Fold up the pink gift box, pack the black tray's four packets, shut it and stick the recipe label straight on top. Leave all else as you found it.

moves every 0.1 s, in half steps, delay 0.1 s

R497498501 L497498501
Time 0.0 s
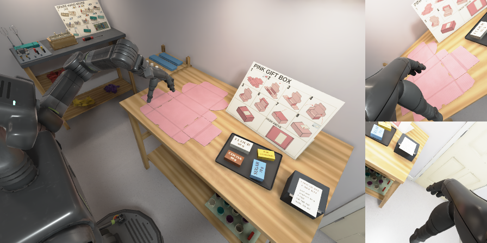C546 R566629231500600500577500564096t515488623i521606624m504606625r487607622l472604602e494628191 L474615400500600500423500436096t515512623i521394624m504394625r487393622l472396602e390596421

R497490501 L497490501e507506500
R496474500e508496510 L496474500501500498500e515510498
R496456500501500498500e515486517 L496456500e523508493
R497444501e515474517 L496446500e526498488
R497444501e513464513 L497446501e525492487
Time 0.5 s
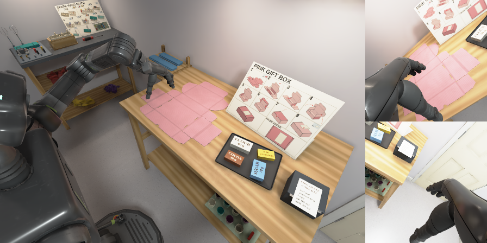C546 R566621231500600501577499564096t515488623i521606624m504606625r487607622l472604602e496626193 L474607400501600500423501436096t515512623i521394624m504394625r487393622l472396602e394597420

R497454501e510466511 L499458502e520490487
R499462502e507472511 L499466502e517494487
R501474503e505480515 L501478503499500502500e516502486
R501490503e505496515 L501492503e518512490
R499500502499500502500e504504509 Le510512495
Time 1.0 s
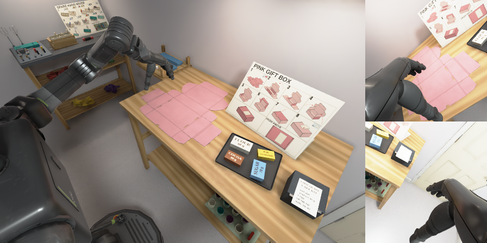C546 R566613231500600501577499564096t515488623i521606624m504606625r487607622l472604602e498619196 L474600400500600500423500436096t515512623i521394624m504394625r487393622l472396602e398596417

hold
hold
hold
hold
B503504508
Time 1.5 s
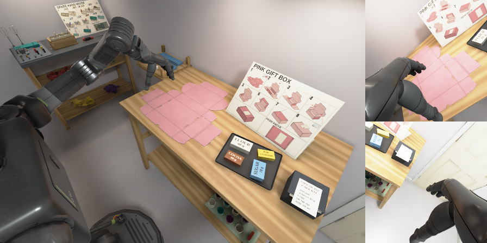C546 R566614231499600500577500564096t515488623i521606624m504606625r487607622l472604602e498620197 L474600401500600500423500436096t515512623i521394624m504394625r487393622l472396602e399597417

B510513524
B518524542
B524532556
B527536563
R499496507498500499500 B527535562
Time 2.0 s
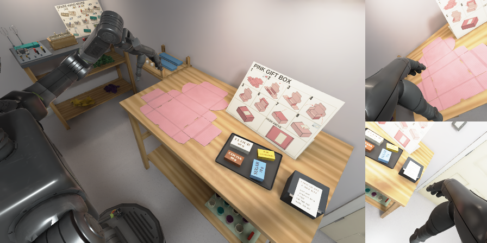C546 R572614272500600500566500575096t515488623i521606624m504606625r487607622l472604602e510620227 L456601426500600500434500425096t515512623i521394624m504394625r487393622l472396602e378598430

B523530553
B515521538
B507510518
hold
hold
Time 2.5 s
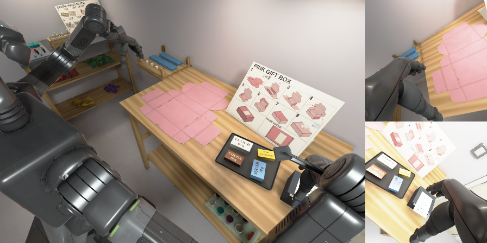C546 R572613303500600500557500582096t515488623i521606624m504606625r487607622l472604602e516620252 L439600442500600500443500418096t515512623i521394624m504394625r487393622l472396602e363597438

hold
hold
hold
hold
R496496498
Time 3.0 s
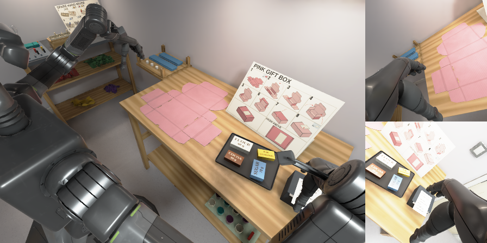C546 R573614302500600500558500582096t515488623i521606624m504606625r487607622l472604602e516620251 L440601442500600500443500418096t515512623i521394624m504394625r487393622l472396602e363597438

hold
hold
hold
E500501
E494514
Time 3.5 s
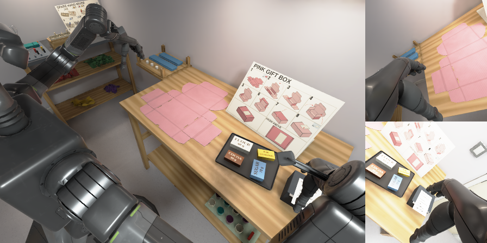C546 R573614302500600500558500582096t515488623i521606624m504606625r487607622l472604602e516620251 L440600442500600500442500418096t515512623i521394624m504394625r487393622l472396602e363597438

E486535
E479552
E480550
hold
hold
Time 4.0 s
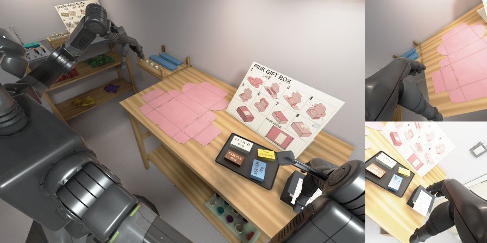C546 R573614302500600500558500582096t515488623i521606624m504606625r487607622l472604602e516620251 L440600442500600500442500418096t515512623i521394624m504394625r487393622l472396602e363597438

hold
hold
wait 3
Lt503498501i500498499
Lt530479502i501490496m500493499r500498499
Lt555449491i503474485m500482496r499488496l498497498
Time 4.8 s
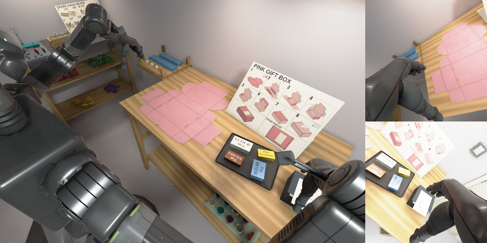C546 R573614302500600500558500582096t515488623i521606624m504606625r487607622l472604602e516620251 L440600442500600500442500418096t525507625i521393624m504392625r487393621l472396602e363597438

Lt554423471i505467477m500469489r497480491l494491493
Lt518413455i505473478m500469485r496469480l490483485
Lt488435462i503483483m500478486r496477483l491484485
Lt479465480i501493492m500488490r498487489l494490489
Lt486487493m501493493r499494494
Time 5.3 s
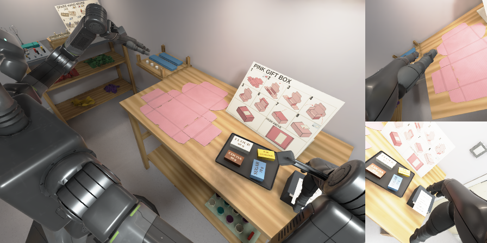C546 R573614302500600500558500582096t515488623i521606624m504606625r487607622l472604602e516620251 L440600442500600500442500418032t564402578i527357598m504352607r483358601l462380589e363597438

Lt491495498m501495495l498497496
L499500501t495497499i500499499l499497497
L500506508499504501500t497498499i500499499m500498498
L505518521493508505500i500499498l499498497
L509534538489514509500i500499498l499498497
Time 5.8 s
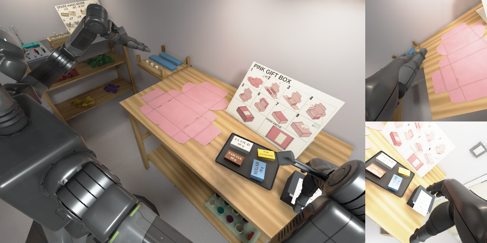C546 R573614302500600500558500582096t515488623i521606624m504606625r487607622l472604602e516620251 L441602443498600498440498420028t556396575i526359600m505347602r482355598l460377586e363598438

L512550552485522511500l500500499e510530498
L513566566484526512500i501497496e511540497
L511584577482530511500t501500500e510546495
L502600583482530508500e505546494
L495612582483530506500t501500500i500497496e504548493
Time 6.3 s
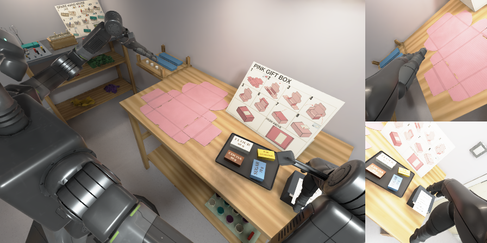C546 R573614302500600500558500582096t515488623i521606624m504606625r487607622l472604602e516620251 L443620459487598485425480437028t557396575i527360601m505347602r482355598l460377585e365607437

L488616578486528503500t499500500e502548491
L480616569489524503500e502544491
L477604558492520500500e501538493
L478584542494516500500e501530493
L480560528497510500500
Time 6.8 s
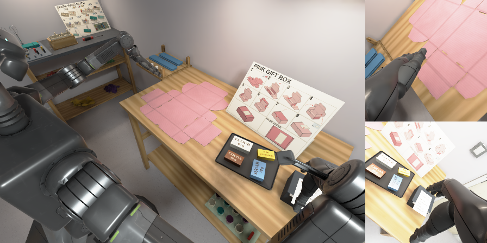C546 R573614302500600500558500582096t515488623i521606624m504606625r487607622l472604602e516620251 L439647475480595478415472455028t555396575i526360601m505347602r482355598l460377585e366617435

L487532515500506500500
L493512505
hold
hold
hold
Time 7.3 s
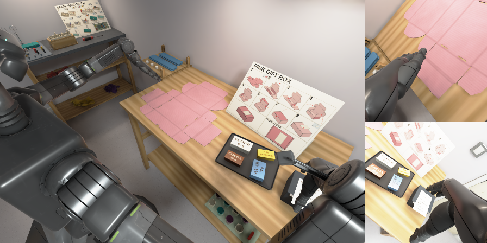C546 R573614302500600500558500582096t515488623i521606624m504606625r487607622l472604602e516620251 L438651477479595478414472458028t556396575i526360601m505347602r482355598l460377585e366619434

hold
hold
L496496499
L494496500
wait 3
Rt502501500i500501499
Rt527518502i501506497m500506499r500502499
